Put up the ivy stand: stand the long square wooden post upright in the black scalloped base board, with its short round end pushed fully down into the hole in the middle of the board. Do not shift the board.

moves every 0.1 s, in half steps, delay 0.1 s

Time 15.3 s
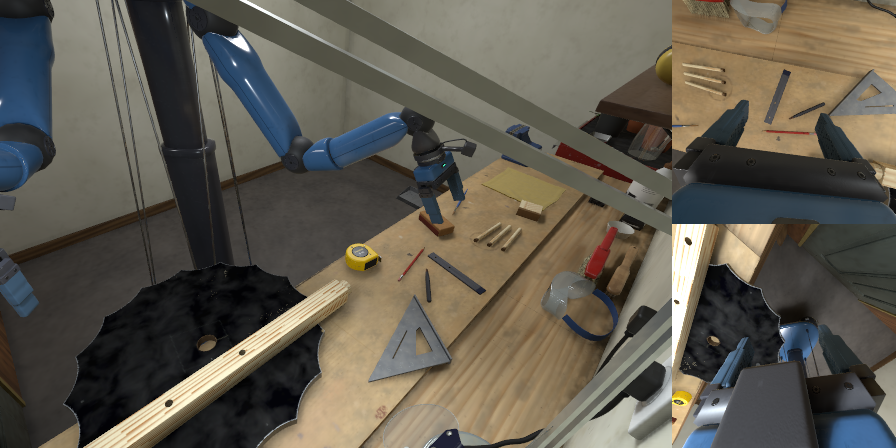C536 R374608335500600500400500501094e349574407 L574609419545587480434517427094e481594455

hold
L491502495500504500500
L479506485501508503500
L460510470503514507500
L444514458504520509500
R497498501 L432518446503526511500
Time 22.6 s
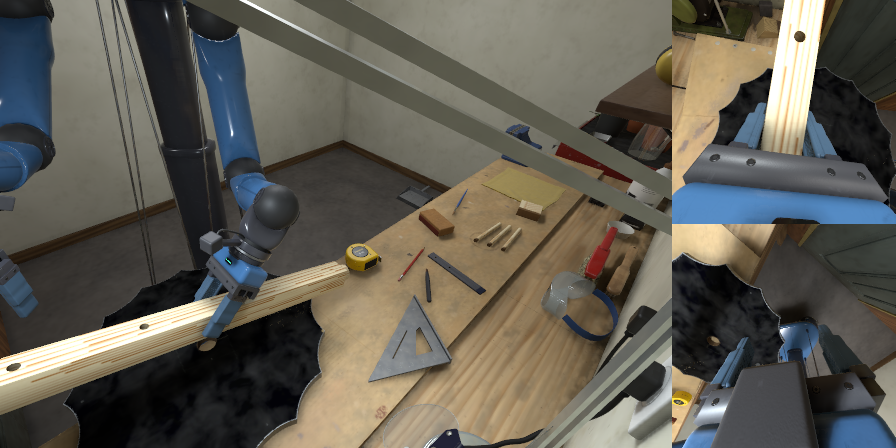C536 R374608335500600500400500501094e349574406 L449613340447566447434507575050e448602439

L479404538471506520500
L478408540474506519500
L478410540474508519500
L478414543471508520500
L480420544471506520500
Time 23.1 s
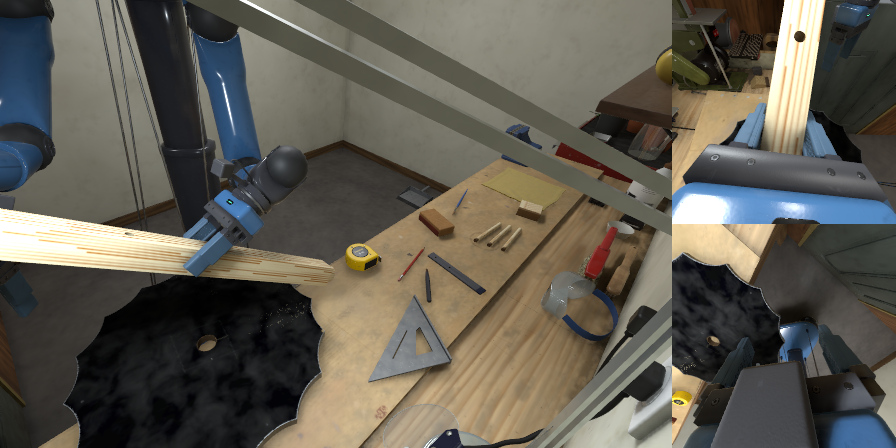C536 R374608335500600500400500501094e349574406 L444590350434541437437514576050e448605446

L478424543472506518500
L480430544472506518500
L479438546474506519500
L479446546474506519500
L480456544472506518500
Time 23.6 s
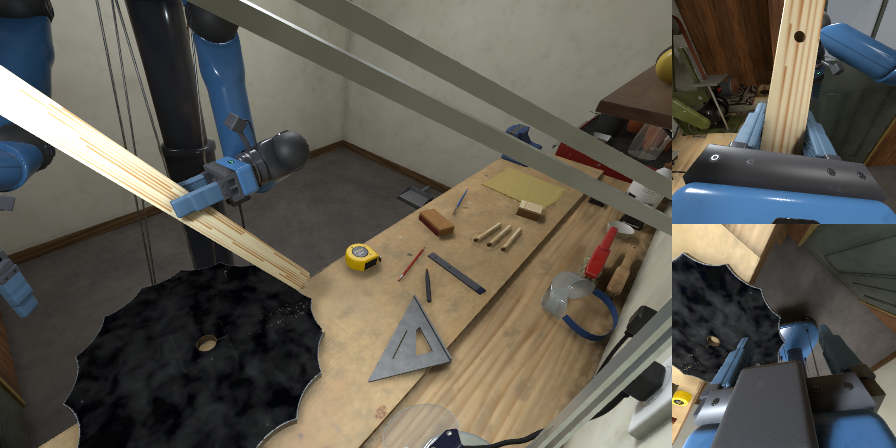C536 R374608335500600500400500501094e349574406 L438572362425509434437522575050e444608456

L482464545472506518500
L482474545474506519500
L482482545474506519500
L482492545474506519500
L483500543474506519500
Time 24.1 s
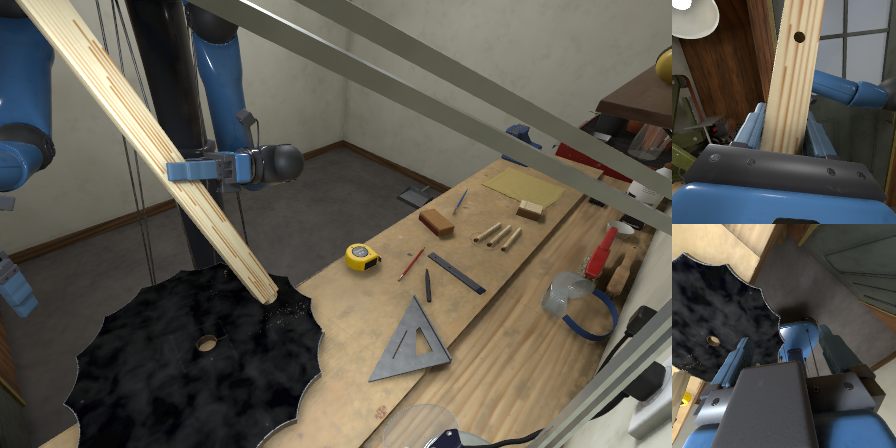C536 R374608335500600500400500501094e349574406 L433565375423474443437532571050e435610469

L484510542475506517500
L486514538477506519500
L491516534477504519500
L491516530481504516500
L492514524483504513500
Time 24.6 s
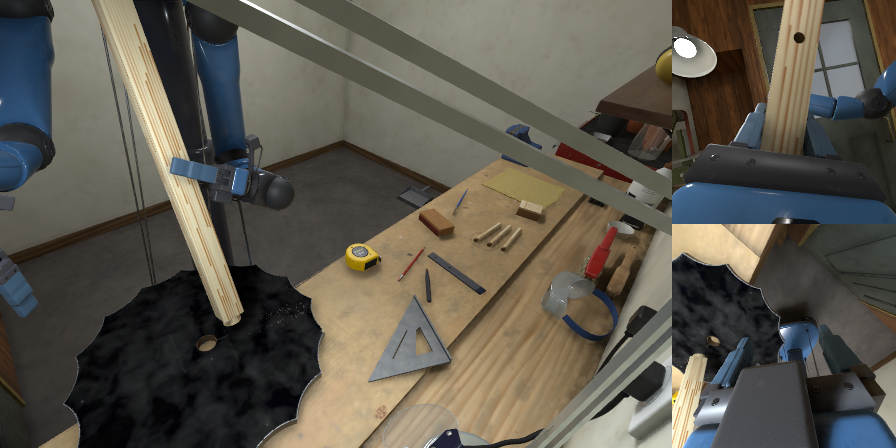C536 R374608335500600500400500501094e349574407 L430568385426449455434537566050e430611477

L496512518484504511500
L497510512488504509500
L497508508490502508500
L499504506492502505500
L498502503496502502500
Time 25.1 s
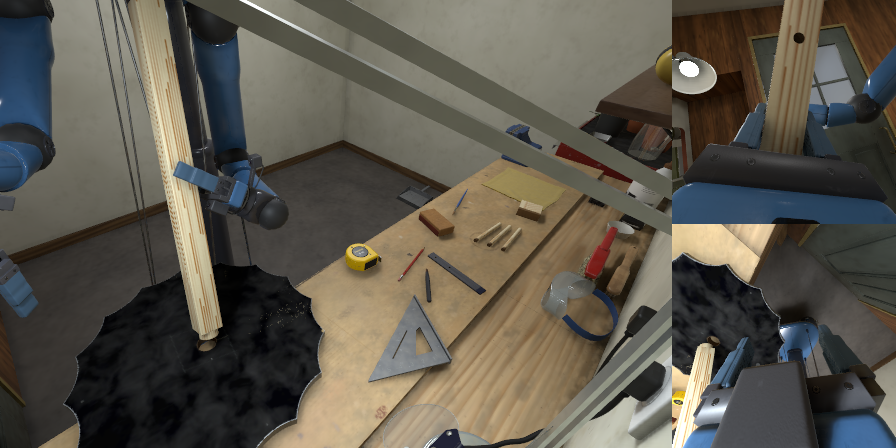C536 R374608335500600500400500501094e349574407 L429572388431436466433539563050e430611478

L499498502499500502500
hold
hold
L499496502497500501500
hold
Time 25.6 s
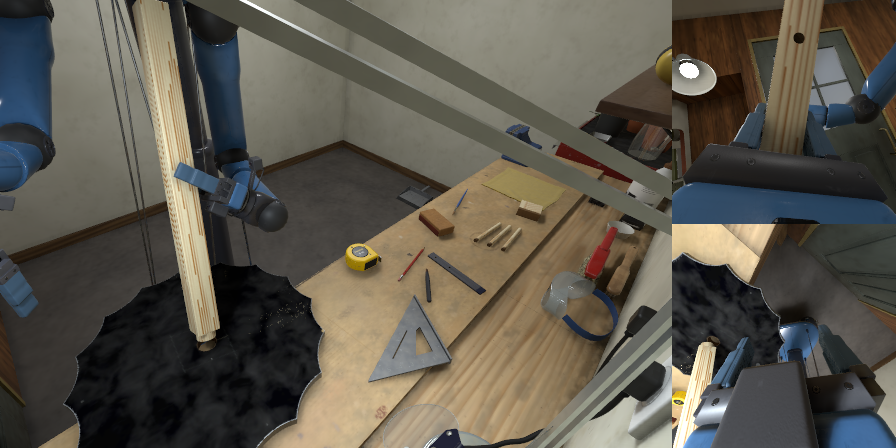C536 R374608335500600500400500501094e349574407 L429573389431436466433539563050e430611478

L497502501
L498512503499500502500
L497516505
L498512503
L498508503
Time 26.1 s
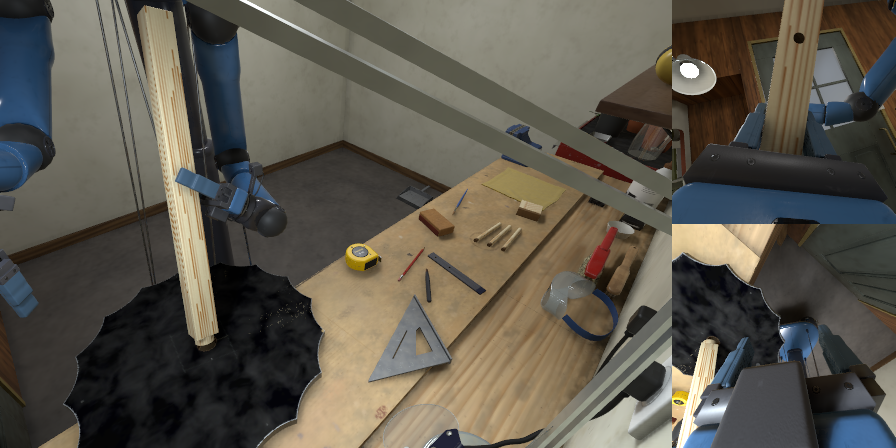C536 R374608335500600500400500501094e349574407 L429576389432435467432539562050e430611478

L498504503
L497502505
L496500510
L496498510
L498494503502502501500
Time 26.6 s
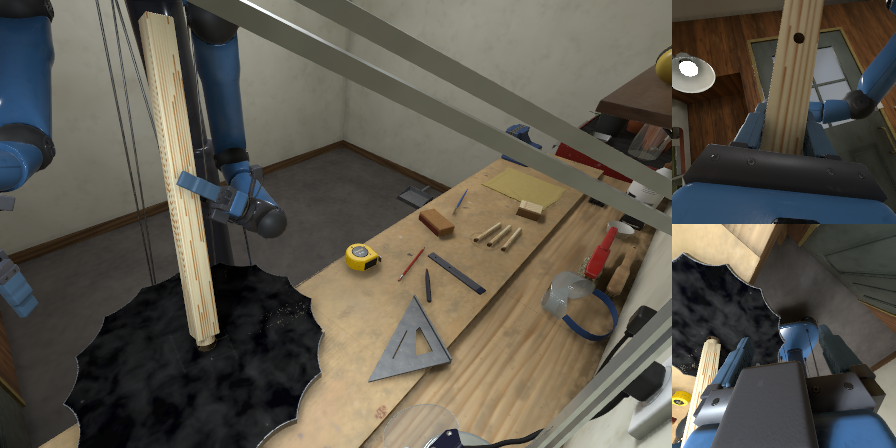C536 R374608335500600500400500501094e349574407 L428578390432435467432539562050e429610479

L501490491505502503500
L506484471513500506500
L511480455519500507500
L513480445522502506500
L514482440524500508500
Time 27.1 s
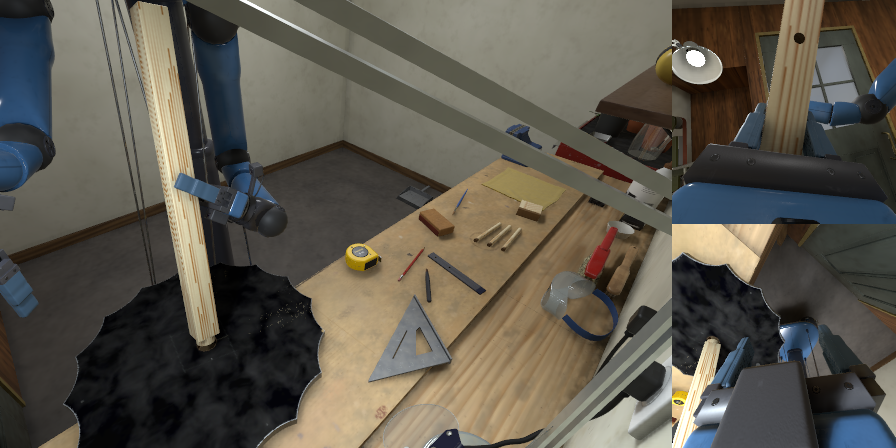C536 R374608335500600500400500501094e349574407 L430575383433437461432531566050e430611477

L515484438524500508500
L515488438522500506500
L512492442522500506500
L512498446519500507500
L513502449517500506500
